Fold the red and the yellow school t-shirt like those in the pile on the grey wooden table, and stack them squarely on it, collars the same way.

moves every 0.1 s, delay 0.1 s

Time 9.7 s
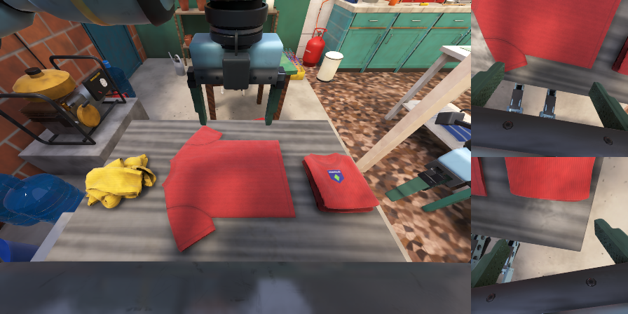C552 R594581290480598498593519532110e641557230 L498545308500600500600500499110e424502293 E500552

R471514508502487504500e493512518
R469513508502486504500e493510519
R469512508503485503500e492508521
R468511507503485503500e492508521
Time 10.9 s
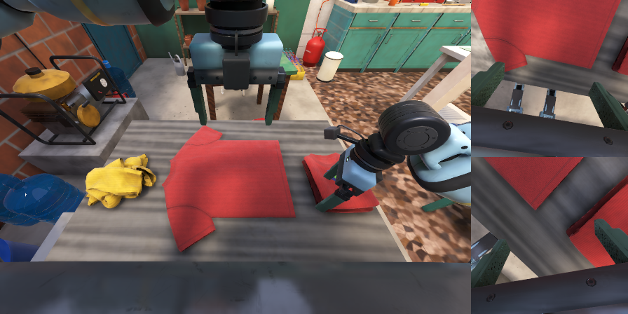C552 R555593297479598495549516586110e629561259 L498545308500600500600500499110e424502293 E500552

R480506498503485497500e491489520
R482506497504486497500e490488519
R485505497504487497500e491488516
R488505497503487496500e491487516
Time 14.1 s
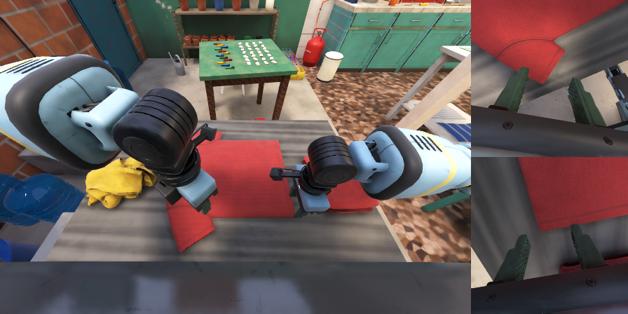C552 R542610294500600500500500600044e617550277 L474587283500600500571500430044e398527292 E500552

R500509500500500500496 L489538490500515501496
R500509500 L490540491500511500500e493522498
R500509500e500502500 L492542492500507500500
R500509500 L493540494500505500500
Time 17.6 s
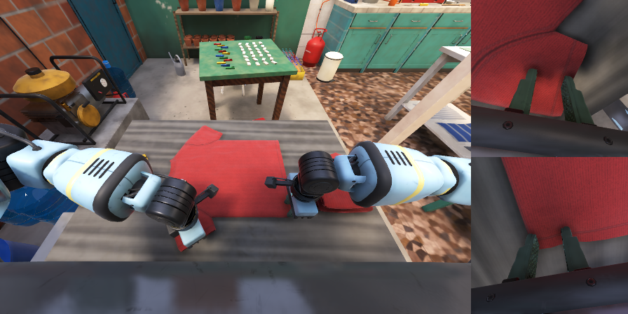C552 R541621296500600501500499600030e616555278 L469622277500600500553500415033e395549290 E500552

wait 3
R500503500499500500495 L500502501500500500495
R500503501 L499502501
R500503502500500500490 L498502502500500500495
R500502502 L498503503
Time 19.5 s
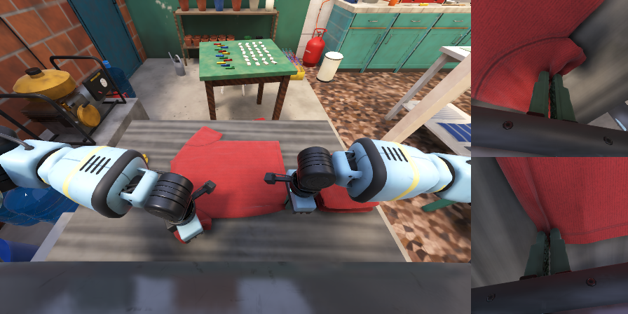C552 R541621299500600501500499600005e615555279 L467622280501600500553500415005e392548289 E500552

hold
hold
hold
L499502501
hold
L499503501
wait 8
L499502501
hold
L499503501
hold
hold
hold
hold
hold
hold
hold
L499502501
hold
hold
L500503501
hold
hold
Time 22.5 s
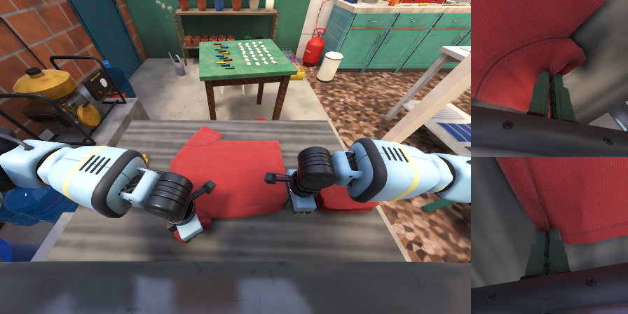C552 R541621299500600501500499600004e615555278 L467622280500600500553500415005e392548289 E500552

hold
hold
hold
hold
L499502501
hold
hold
L500503500
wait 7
L500502501
hold
hold
L500503500
hold
hold
R501502500499499499500 L499498501500502501500
R501501500498499499500 L499493501500504501500
R501499501 L500488502500506500500
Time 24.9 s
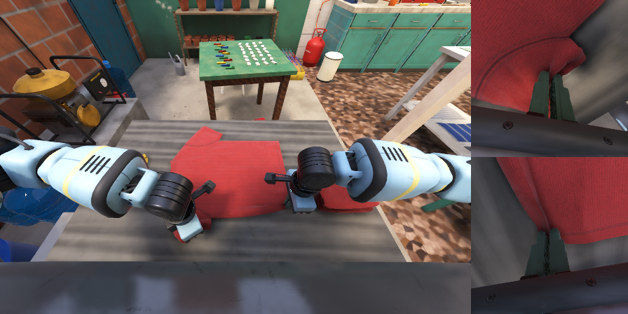C552 R541621298500600500500500600004e615554279 L467621281500600500551500414004e392547289 E500552

R500497501 L500484503500507500500
R500495502 L500482505500508500500
R500494503 L500481507500509500500
R500494504 L500480510500509500500
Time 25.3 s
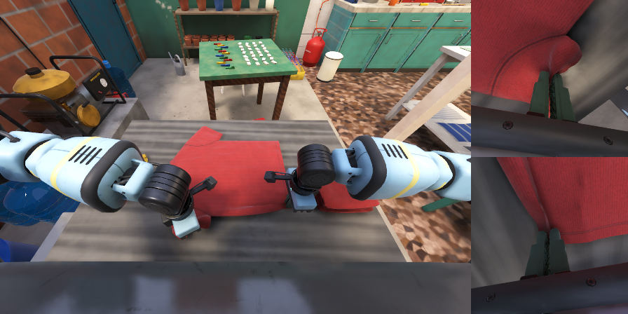C552 R541620299500600499500501600004e615554279 L467614282500600500541500409004e391542289 E500552

R500494504 L500481513500509500500
R499494505 L500482516500510500500
R499495506 L500483517499510500500
R500496507 L500485518499510500500
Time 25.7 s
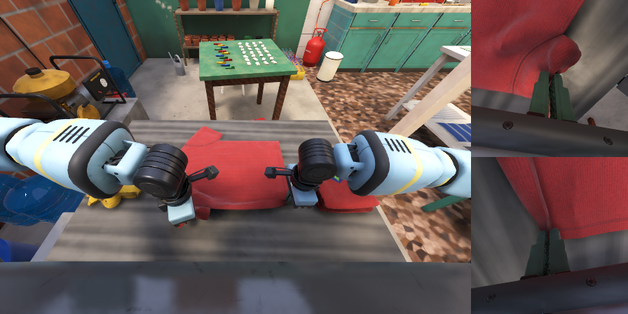C552 R541617301500600499500501600004e614552280 L467606288500600500528500404004e391536289 E500552

R501496507 L500486520500510500500e501488500
R500496507499500500500 L500488522499510500500e503489501
R500496508497500500500 L500490522497510500500
R500498509495500500500 L500493523495510499500
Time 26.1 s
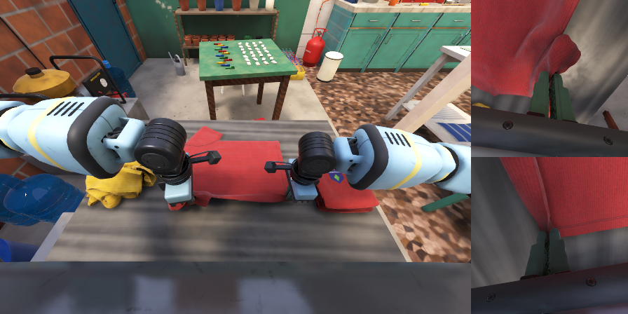C552 R541615304500600498500502600004e613551281 L467600297500600498513498401004e391532289 E500552

R500498509493500500500 L500495524493510499500
R500499508492500499500 L500497523492509500500
R500499508492500499500 L500498521492508500500
R500500506494500500500 L500500517494507500500
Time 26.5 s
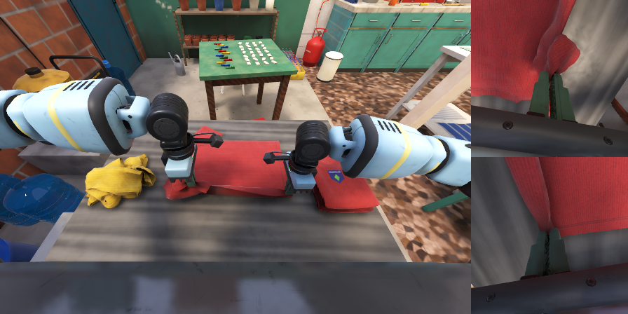C552 R541614307501599488500512599004e610551283 L467598307500599488499488401004e394533291 E500552

R500500504495500500500 L500501513496506500500
R500500502 L500501507498503500500
hold
hold
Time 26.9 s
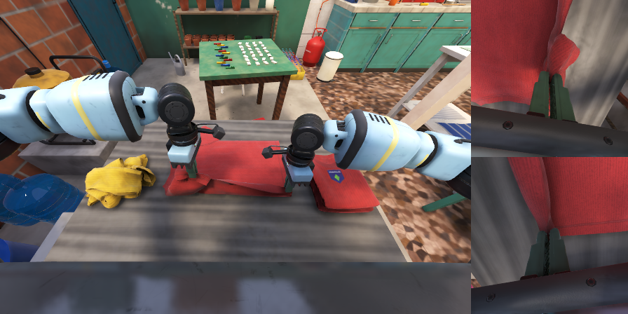C552 R541614309501598482500518598004e609551284 L467598311499598482493482402004e396534292 E500552

hold
hold
R500499502497501501500 L500500506497503501500
R500498504495501501500 L500501513495506501500
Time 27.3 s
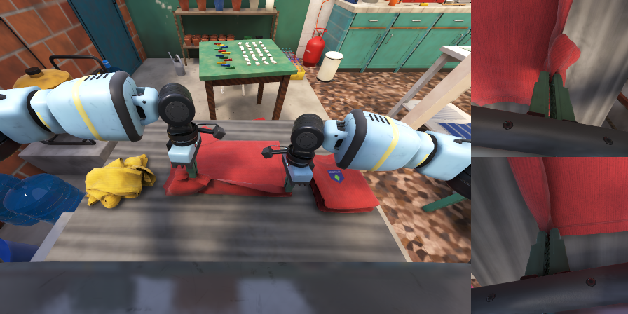C552 R541614309501598482500518598004e609551284 L467598311498598482492482402004e397534293 E500552

R501499507493500500500 L500504519493508501500e517502508
R500501507492500500500 L500507521492509501500e521503509
R500502507491500500500 L499510522491510502500
R500502507490500500500 L499513521491511503500
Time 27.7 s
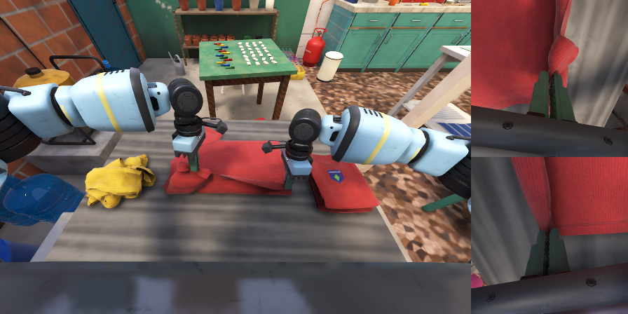C552 R541614312499596471500529596004e605552286 L467600320494596472481471406004e406536296 E500552

R500503507490500500500 L500515519491511503500
R500504507491500500500 L500516517491510503500
R501504506491500499500 L500517514491510503500
R500504504491500499500 L500517512492510503500
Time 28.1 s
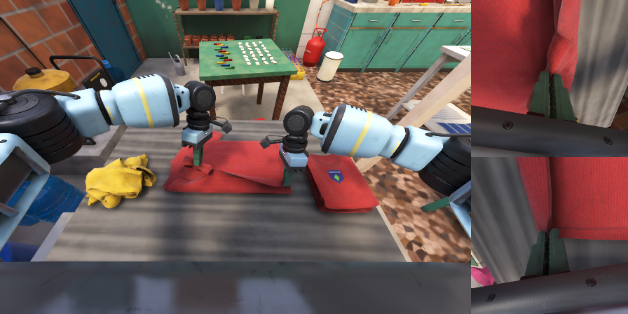C552 R541615315499591458500542591004e599554289 L467607328485590460468457415004e420542300 E500552

R500504503491500500500 L499517509493510504500
R500504502492500500500e488502505 L500517506493510504500
R500504501493500500500 L500517503494509504500
R500503501494500500500 L500515502495507503500
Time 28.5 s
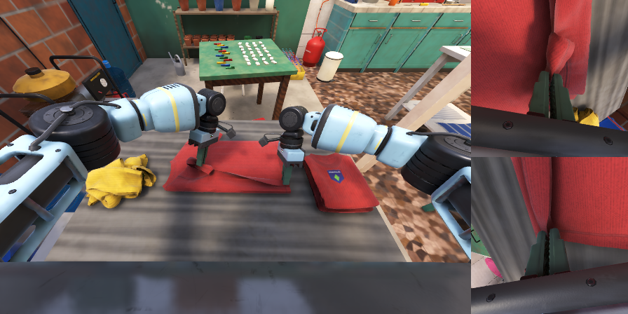C552 R541617316499585447500553585004e594556291 L467614331474584453459446426004e434549301 E500552

R500502500496500500500 L500509501497504502500
hold
hold
hold
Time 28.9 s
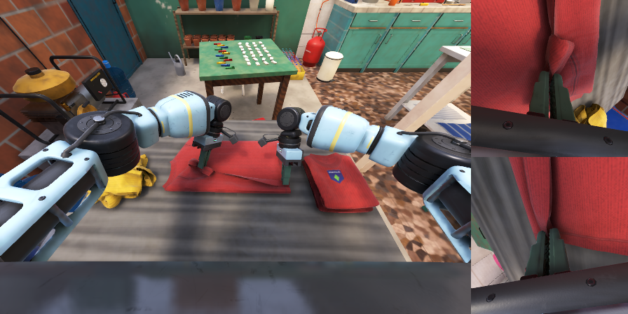C552 R541618316499582443500557582004e593557292 L467618331469582451457442431004e438551300 E500552

hold
R500500499 L500500497
R500500497 L500500493
R500501497 L500501490
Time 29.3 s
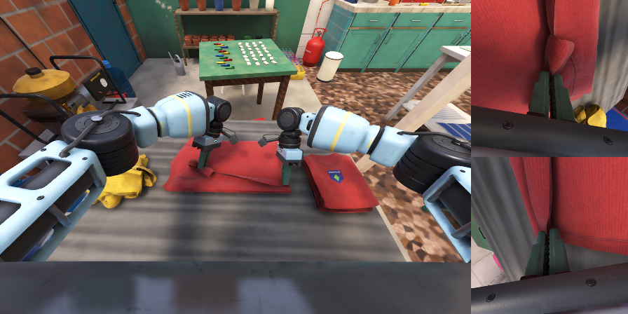C552 R541618315499582443500557582004e593557292 L467618330469582452457443430004e436550300 E500552

R500501497499500500511 L500501490500500500510
R501500496 L499499493
R501498495500500500521 L498497495499500500514
R500496495 L497496496
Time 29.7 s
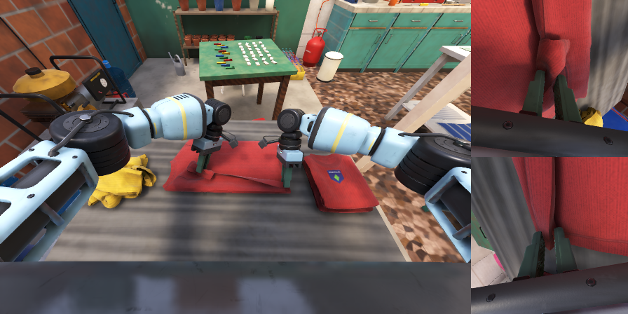C552 R541618314499582443500557582027e594557291 L466617327469582451457442430027e432550300 E500552

R499495494500500500513 L497496495500500500513
R500495494 L497496495e492493501
R500496494 L497496495
L498497497
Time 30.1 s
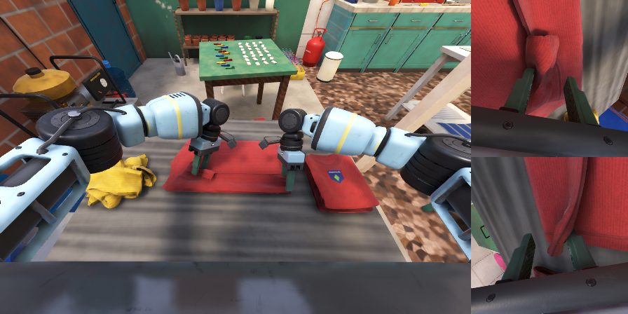C552 R541615311499582443500557582040e596556290 L465615325469582452457443430040e428548300 E500552

hold
R500500500
hold
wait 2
R500500501502500500500 L499501499502500499500
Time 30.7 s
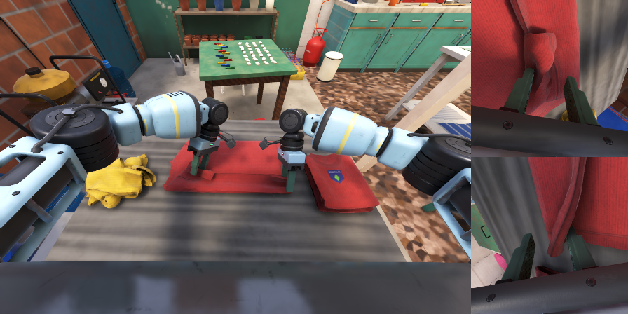C552 R541615311499582443500557582040e597556290 L465615324469582451457442430040e428547300 E500552

R500500501504500500500 L498502498504500497500
R499500502506500500500 L498502498507500495500
R499501503509500500500 L498503498510500493500
R500502504511500500500 L498504498513500492500
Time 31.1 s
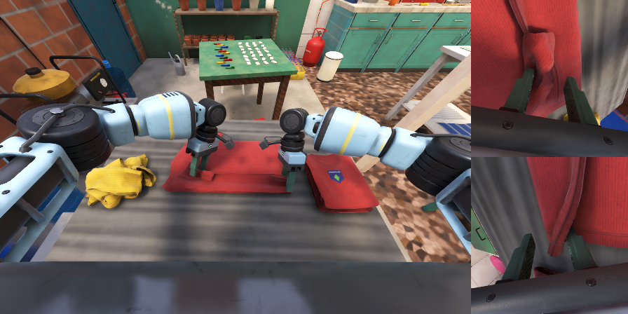C552 R541615312499586448500552586040e599555289 L464616324474587458454450426040e420546300 E500552

R500502506512500500500 L499504499514500492500
R500501507512499500500e508492497 L501504501514500491500
R500501508512499500500 L502503502513500491500
R500501509512500500500 L502502503513500492500
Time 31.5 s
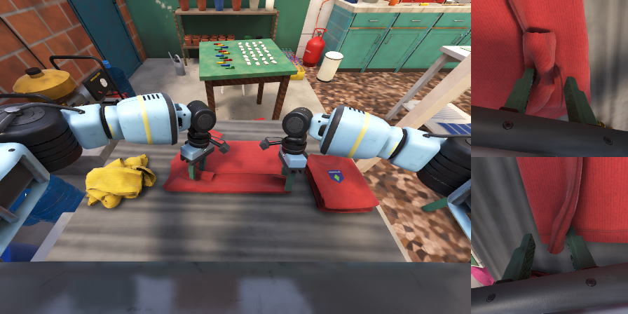C552 R541616314500594465500535594040e602553288 L464618324486596477449473418040e407544297 E500552

R500502510513500500500 L503502504512500493500
R500502514515500500500 L505502508510500493500
R500502517516500501500 L507502512508500494500
R500502520515500501500 L509502516507500496500
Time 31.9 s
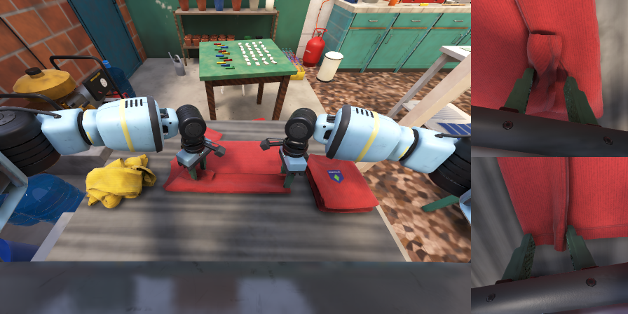C552 R541617320500599485500515599040e605552286 L466618326496600493447492415040e402545295 E500552

R500501521513500500500 L511501518506500497500e507498503
R499500522508500500500 L513500520
R499499522 L514499523
R500498523 L515500524
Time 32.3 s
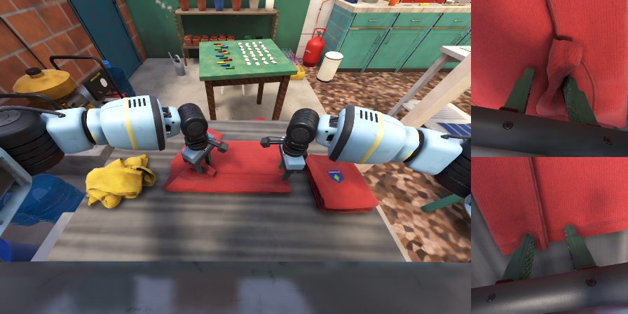C552 R541617329500600500500500600040e604552287 L471619334500600500447500415040e408545297 E500552

R501497524e489495508 L515500523
R500494524 L513497521
R500491522 L511493518
R500487521 L510486516
